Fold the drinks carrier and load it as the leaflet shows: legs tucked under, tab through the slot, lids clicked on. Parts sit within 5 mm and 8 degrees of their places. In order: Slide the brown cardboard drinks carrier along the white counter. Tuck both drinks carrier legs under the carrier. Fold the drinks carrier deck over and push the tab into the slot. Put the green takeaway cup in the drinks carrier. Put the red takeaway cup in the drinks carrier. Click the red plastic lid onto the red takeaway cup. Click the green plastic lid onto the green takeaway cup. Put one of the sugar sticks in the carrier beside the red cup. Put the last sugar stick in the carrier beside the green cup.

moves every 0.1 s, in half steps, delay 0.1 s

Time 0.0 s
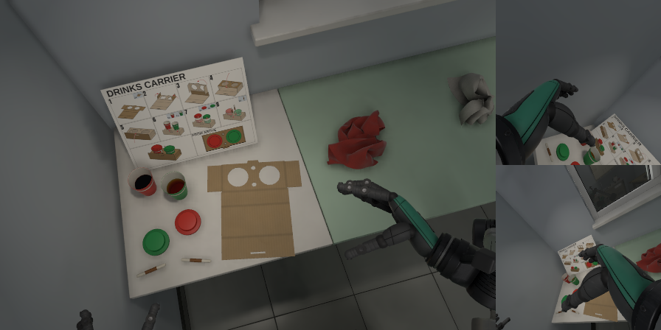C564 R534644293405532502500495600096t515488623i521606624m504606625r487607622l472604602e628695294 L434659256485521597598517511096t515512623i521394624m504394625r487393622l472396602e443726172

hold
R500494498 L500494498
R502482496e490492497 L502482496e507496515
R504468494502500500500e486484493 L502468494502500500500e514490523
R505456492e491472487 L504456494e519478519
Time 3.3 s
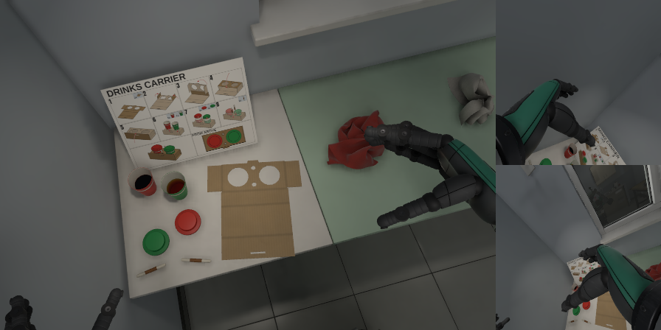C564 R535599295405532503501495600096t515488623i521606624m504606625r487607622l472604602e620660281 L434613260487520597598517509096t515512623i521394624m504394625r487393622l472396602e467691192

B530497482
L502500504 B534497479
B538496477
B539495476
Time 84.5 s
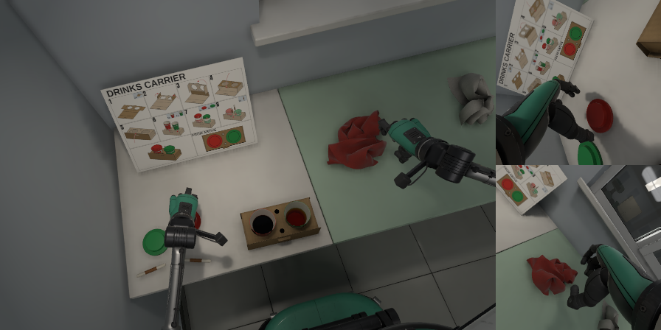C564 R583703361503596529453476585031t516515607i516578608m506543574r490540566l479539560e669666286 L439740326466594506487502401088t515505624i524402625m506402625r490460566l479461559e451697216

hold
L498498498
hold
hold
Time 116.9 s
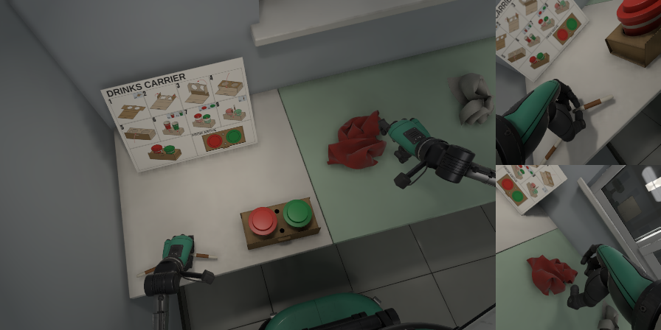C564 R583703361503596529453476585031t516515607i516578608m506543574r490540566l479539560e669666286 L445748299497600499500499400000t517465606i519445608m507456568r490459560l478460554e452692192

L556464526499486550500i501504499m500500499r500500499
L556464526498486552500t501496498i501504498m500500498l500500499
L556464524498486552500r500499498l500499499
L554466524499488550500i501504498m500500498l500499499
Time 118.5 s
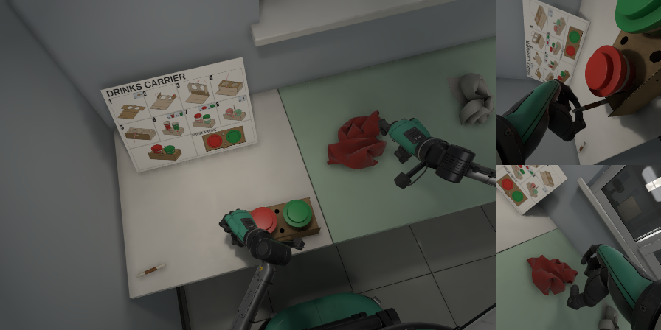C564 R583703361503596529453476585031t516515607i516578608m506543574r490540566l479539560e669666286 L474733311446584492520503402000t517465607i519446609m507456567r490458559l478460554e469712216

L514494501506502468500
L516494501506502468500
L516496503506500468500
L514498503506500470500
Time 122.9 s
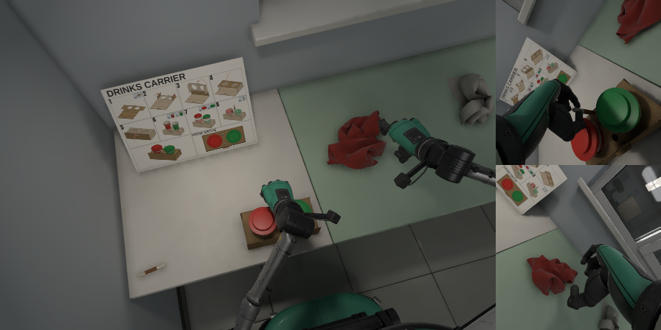C564 R583703361503596529453476585031t516515607i516578608m506543574r490540566l479539560e669666286 L506728329477597503506504400000t517465607i519445609m507456567r490458559l478460554e478713235

hold
Lt501496498r500501501
hold
Li501505498m500500499r500500499
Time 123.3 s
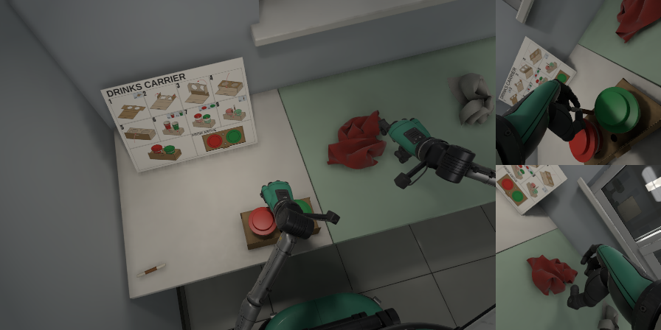C564 R583703361503596529453476585031t516515607i516578608m506543574r490540566l479539560e669666286 L506729329478597503506504400000t517465607i519445609m507456567r490458560l478460554e478713235

Lt501495498m500500498l500499499
L500496498r500499498
L500492498i501505497m500500498l500499499
L498484500t501496498
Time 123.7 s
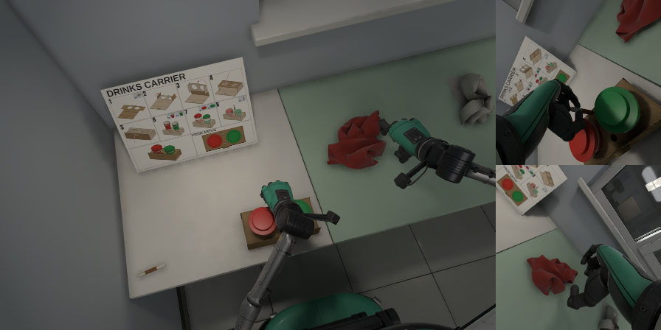C564 R583703361503596529453476585031t516515607i516578608m506543574r490540566l479539560e669666286 L506729329477597503506504400000t517465607i519445609m507456566r490458559l478459553e478713235

L498478500t500497498i500503498m500500501l501500500
L500480500r500500501l501501501
L500488500m500500502
L500494500i501503498r500501502l500501501
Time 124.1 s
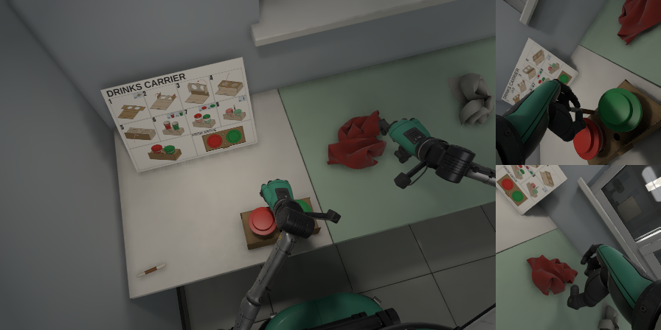C564 R583703361503596529453476585031t516515607i516578608m506543574r490540566l479539560e669666286 L506725329477597503506504400000t517465606i519445609m507456566r490458558l479459553e478712236

hold
hold
hold
hold
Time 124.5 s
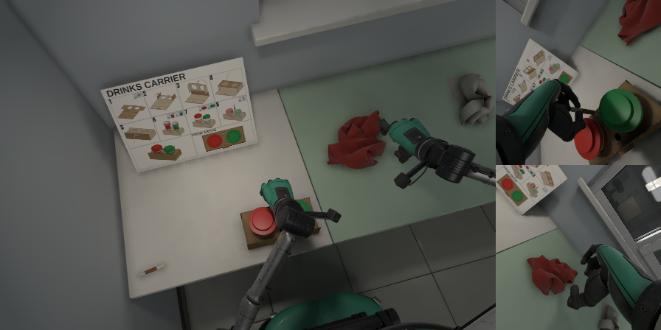C564 R583703361503596529453476585031t516515607i516578608m506543574r490540566l479539560e669666286 L506725329477597503506504400000t517465606i519445609m507456567r490459560l478460554e478712237

L502506498500502502500
L502512498500504504500
L502516498500504504500
L500516500500502504500
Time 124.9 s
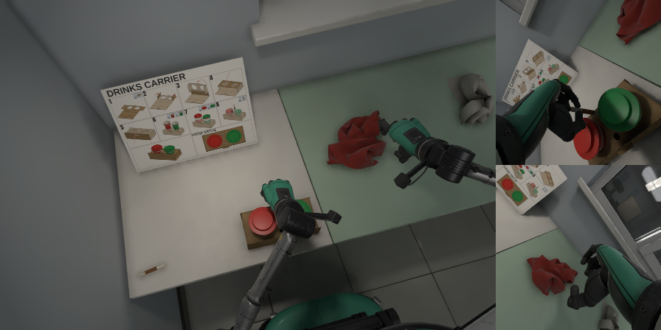C564 R583703361503596529453476585031t516515607i516578608m506543574r490540566l479539560e669666286 L506726329476597503505504400000t517465606i519445609m507456567r490459560l478460554e478712236

L500516500e494496496
L500514500
L500512500
L500512498
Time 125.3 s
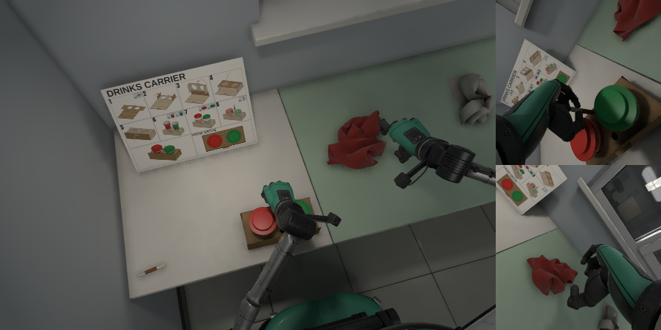C564 R583703361503596529453476585031t516515607i516578608m506543574r490540566l479539560e669665286 L506729329474597503504504400000t517465606i519445608m507456567r490459560l478460554e477712235

hold
hold
Lt501496499i500504498
Lr500499499
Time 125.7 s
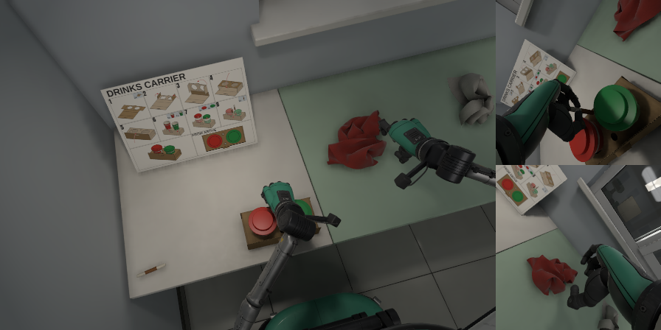C564 R583703361503596529453476585031t516515607i516578608m506543574r490540566l479539560e669665286 L506729329474597504504505400000t517465606i519445608m507456566r490459560l478460554e477712235

Li501505498m499500500l500499499
L500506500t502495498m500500499r499499498
L500502500m500500499l500499499
L500494500r500500498
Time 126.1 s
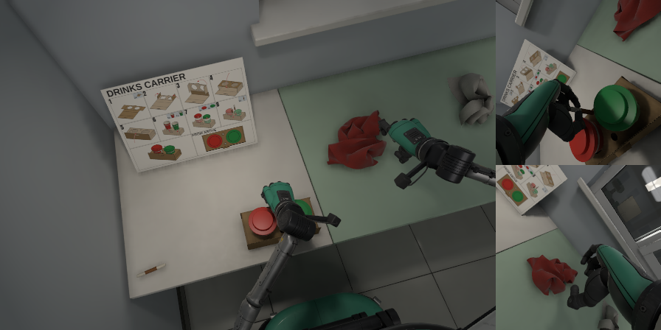C564 R583703361503596529453476585031t516515607i516578608m506543574r490540566l479539560e669666286 L506729329474597503504505400000t517465606i519445609m506455566r490458559l478459553e477712235

L500486500
L500484500500502500500t501496498
L500488500t501497499i500503498m500500501r500500501
L500494500m500501502r500500502l501501501
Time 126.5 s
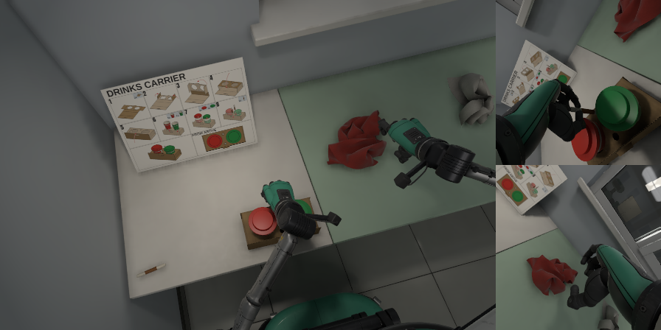C564 R583703361503596529453476585031t516515607i516578608m506543574r490540566l479539560e669665286 L506728329475597503503504400000t518465606i519446609m507455565r490458557l478459553e477712236

hold
Lm500500502l501501501
hold
hold
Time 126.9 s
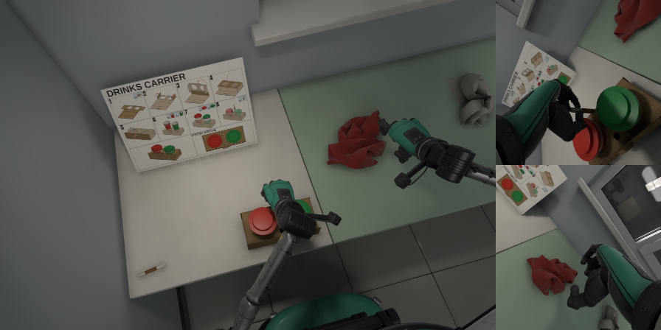C564 R583703361503596529453476585031t516515607i516578608m506543574r490540566l479539560e669665286 L506727329474597503503504400000t518466607i519446609m507456567r490458559l479460554e477712236

L500496500496496502500t500496498
L498496500494492502500
L498500500496494502500
L498506500498496502500
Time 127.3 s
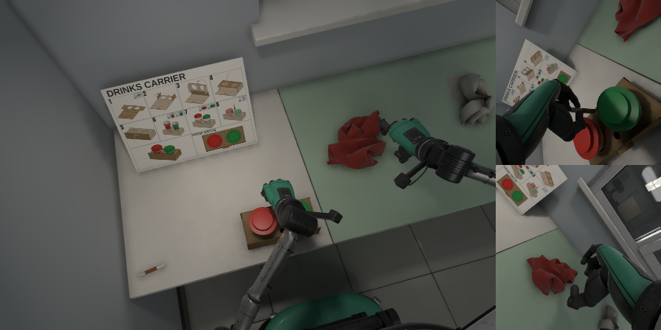C564 R583703361503596529453476585031t516515607i516578608m506543574r490540566l479539560e669665286 L506726329474597500506502400000t518465607i519446609m507456567r490458559l479460554e478712238

L500510500
L500512500
L500512500
L500508500
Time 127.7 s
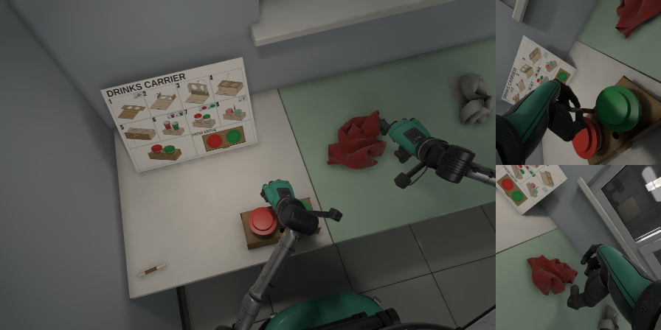C564 R583703361503596529453476585031t516515607i516578608m506543574r490540566l479539560e669665286 L505728329473596499508501400000t518465606i519446609m507456567r490458559l479460554e479712238

hold
hold
L500510500
L500520500
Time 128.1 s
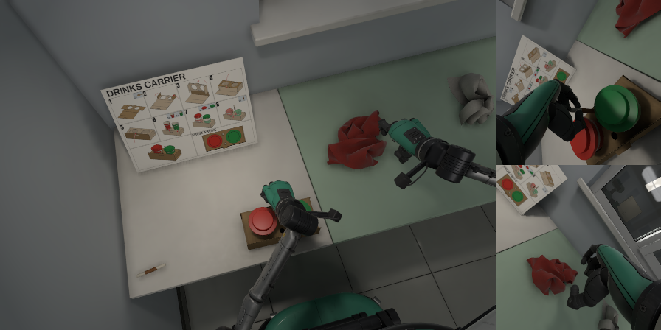C564 R583703361503596529453476585031t516515607i516578608m506543574r490540566l479539560e669665286 L505729329473596499508501400000t518465606i519446609m507456567r490458559l479460554e479712237

L500532498
L500544498498502500500i501504498m500501501
L500554496t501495498m500501501r500500499l500499499
L500564496i501504498
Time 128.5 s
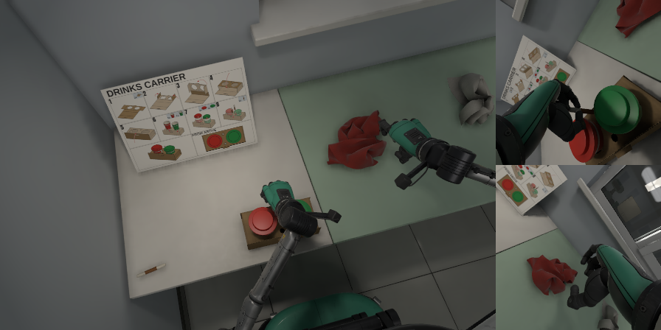C564 R583703360503596529453476585031t516515607i516578608m506543574r490540566l479539560e669665286 L505730330473596501507503400001t517466607i519446608m506454564r490458559l479460554e479712237

L502570494m500502502r500500498
L498504506498500500500l500500499
Li500502499
hold
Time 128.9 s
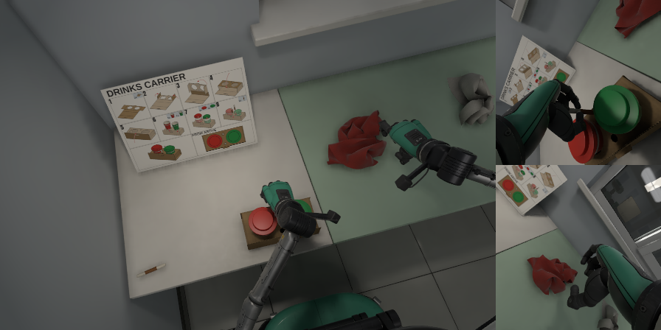C564 R583703360503596529453476585031t516515607i516578608m506543574r490540566l479539560e669666286 L505730330474597500507501400002t517468608i520448607m506454562r490458558l479459553e479712237

Li500504497
Lr499499500
R498500498 L502500498502500500500t501496498
R487504507494498502500 L502498502t501497499i501504498
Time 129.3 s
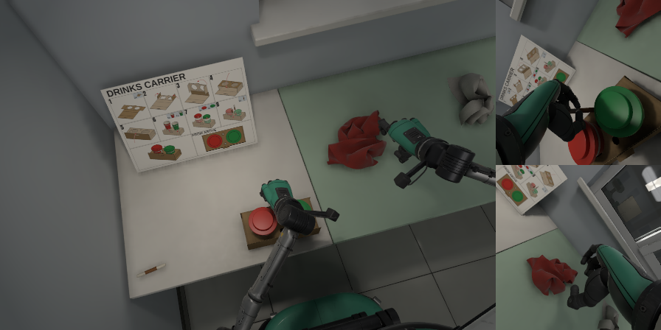C564 R583703361503596529453476585031t516515607i516578608m506543574r490540566l479539560e669666286 L505731331474596500507502400000t517466607i519446608m506455565r490458557l478459552e479712237

R473510514486496505500 L500496502m500500502r500501501l500500501
R452514523477496508500 L500492500t500497499r500501502
R436518528469494512500 L498490500m500501502l501500502
R426518531465492514500 L500492500
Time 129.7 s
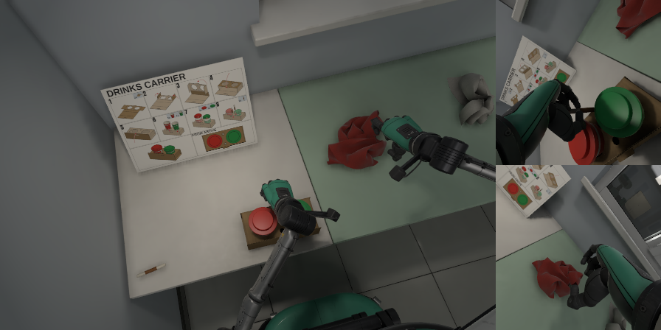C564 R577705363500598520452483586031t516515607i516578608m506543574r490540566l479539560e664668291 L505730331474596501507503400000t517466607i519446608m506456566r490458559l478459553e479712237

R421520535463490513500 L500494500
R421522535463490513500
R422522533465492514500
R426520531467492514500
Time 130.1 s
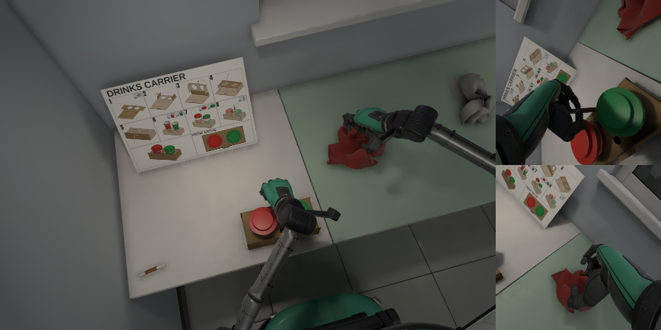C564 R560709369490599492447502585031t516515607i516578608m506543574r490540566l479539560e647672302 L505729331474596501507503400000t517466607i519446608m506456567r490458560l479459554e479712237

R432518529469492512500
R448514522477494508500
R465510514485498507500
R485504507494500504500
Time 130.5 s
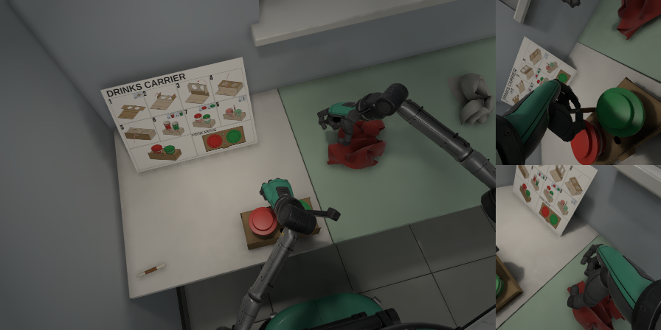C564 R546713374484594469441516579031t516515607i516578608m506543574r490540566l479539560e627673309 L505729331474596501507503400000t517466607i519446608m506456567r490458560l479459554e479712237

R498502502
hold
R500502500
hold
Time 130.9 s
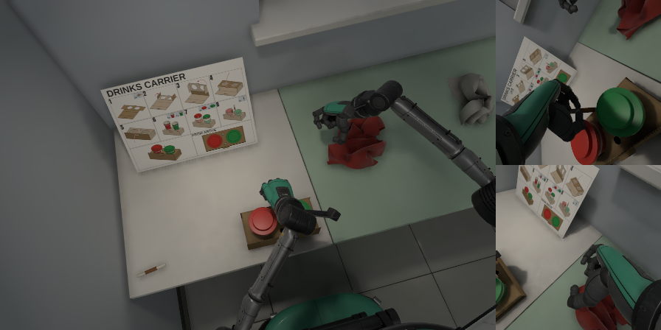C564 R544714375483593466441517579031t516515607i516578608m506543574r490540566l479539560e624673310 L505729331474596501507503400000t517466607i519446608m506456567r490458560l479459554e479712237

R500500500
hold
hold
L498498504
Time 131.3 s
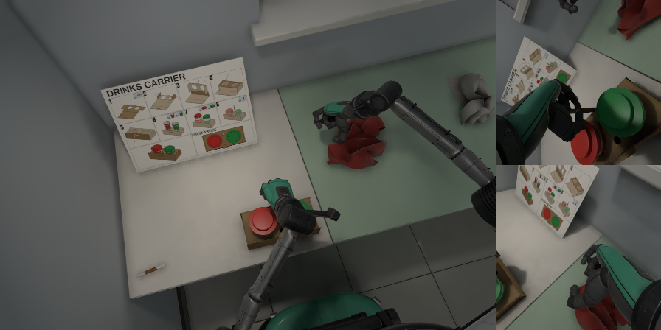C564 R544714375483593467441517579031t516515607i516578608m506543574r490540566l479539560e624673310 L505729331474596501507503400000t517466607i519446608m506456567r490458560l479459554e479712237

L495496512
L493494520
L488494525
L482494533500500496500
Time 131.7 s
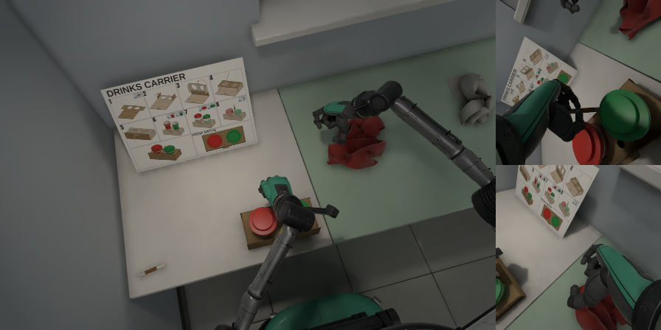C564 R544714375483593467441517579031t516515607i516578608m506543574r490540566l479539560e624673309 L504728333474596501507503400000t517466607i519446608m506456567r490458560l479459554e479711239

L475492538501502492500
L469494540501502490500
L463496538501502488500
L456506531501504482500
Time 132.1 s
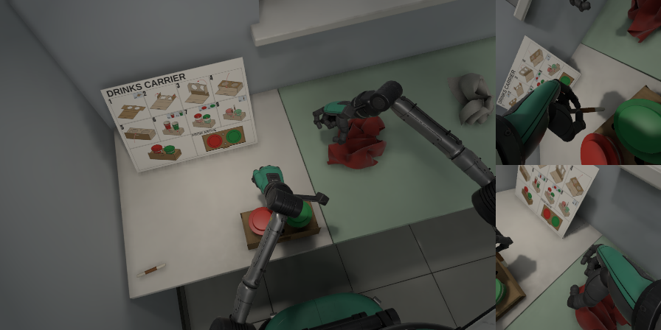C564 R544714375483593467441517579031t516515607i516578608m506543574r490540566l479539560e624673310 L499727341478598501506503400000t517466607i519446608m506456567r490458560l479459554e478709243

L446514522502504478500
L439522512500504474500
L433526505500504472500
L432530503502504470500
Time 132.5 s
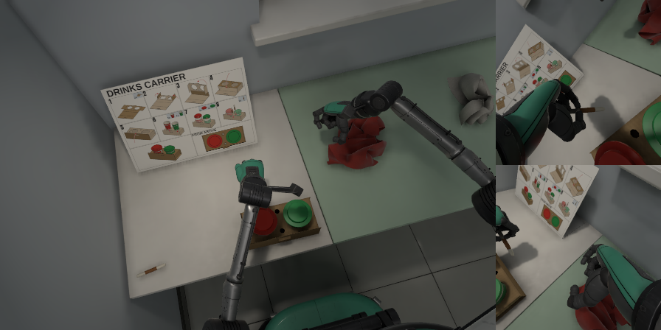C564 R544714375483593467441517579031t516515607i516578608m506543574r490540566l479539560e624673310 L489730346493600501504502400000t517466607i519446608m506456567r490458560l479459554e475708242

L434532503502504470500
L442532504500504474500i501504497m500500501
L452532503499504480500i501505497
L470534502501502488500i501505496m500499499l500500499
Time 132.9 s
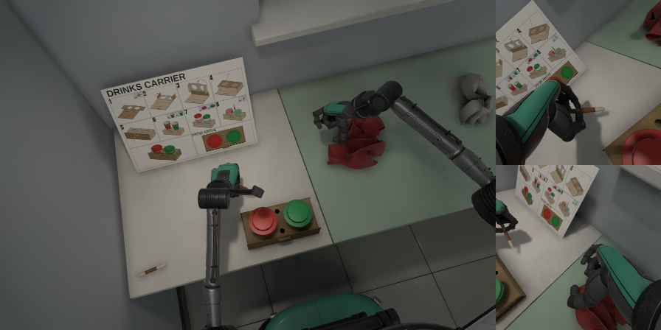C564 R544714375483593467441517579031t516515607i516578608m506543574r490540566l479539560e624673310 L476736347514599502501502400000t517466607i519446608m506457567r490458560l479459554e470707239

L486534499500500494500t501496499i501506496m500499498r500500499
L498536500r500499498l500500498
L500534500t500497499i500504498l500500499
L502528498i499503498m500500501r500500501l501500500
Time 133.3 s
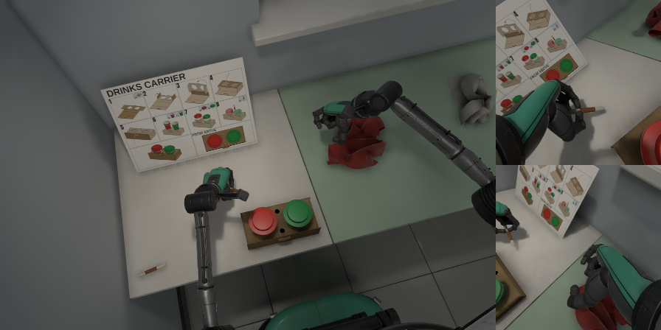C564 R544714375483593467441517579031t516515607i516578608m506543574r490540566l479539560e624673310 L472744347521598502500502400000t517466607i520447608m506456566r490458559l478459553e470707239

L500518498i500503498l501500501
L500512500l501500502
L500510500m500500501
L496514500
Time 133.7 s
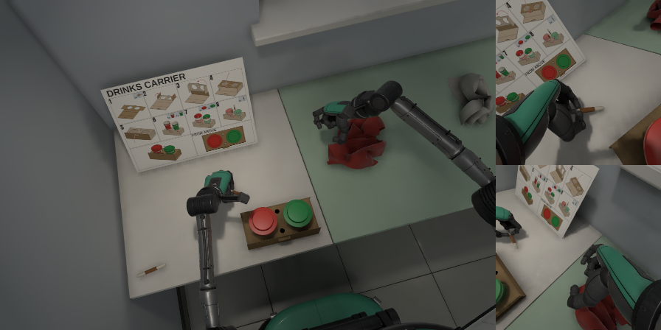C564 R544714375483593467441517579031t516515607i516578608m506543574r490540566l479539560e624673309 L472748347520598502500502400000t517466607i519447608m506456567r490458560l479459554e471708239

L490518499
L488520501
L490520501
L492522501
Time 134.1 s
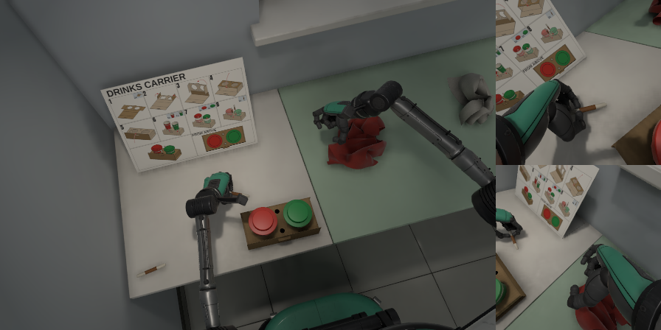C564 R544714375483593467441517579031t516515607i516578608m506543574r490540566l479539560e624673309 L471752347520598502500502400000t517466607i519447608m506456567r490458560l479459555e471708239

L494522502
L494522500
L496520500
L498512500
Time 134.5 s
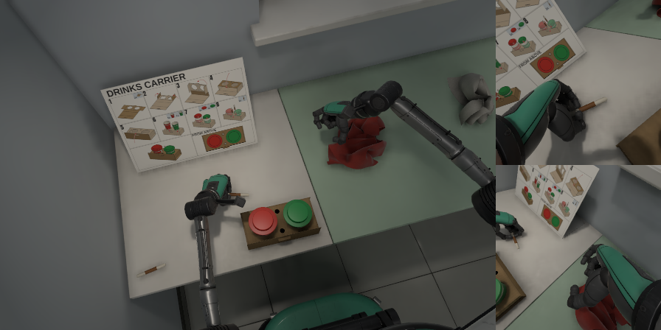C564 R544714375483593467441517579031t516515607i516578608m506543574r490540566l479539560e624673309 L469757347520598502500502400000t517466607i519447608m506456567r490458560l479459555e472708239

hold
L500506500
Li501504498
hold
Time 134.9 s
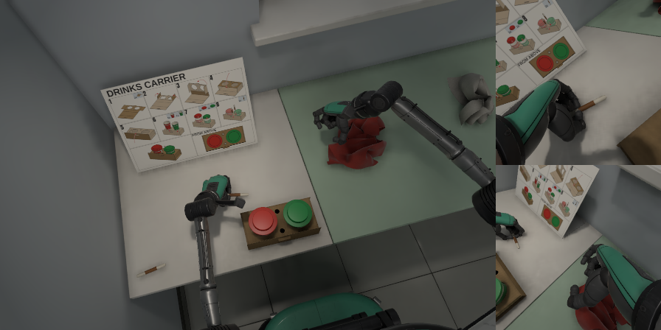C564 R544714375483593467441517579031t516515607i516578608m506543574r490540566l479539560e624673309 L469758347520598502501502400000t517466606i519447607m506456567r490458560l479459555e472708240

Lt500497499i500505497m500500499r500500499l500500499
Li500505497
Lm500500498r500500498l500500498
Lt500497500i501504498l500500499
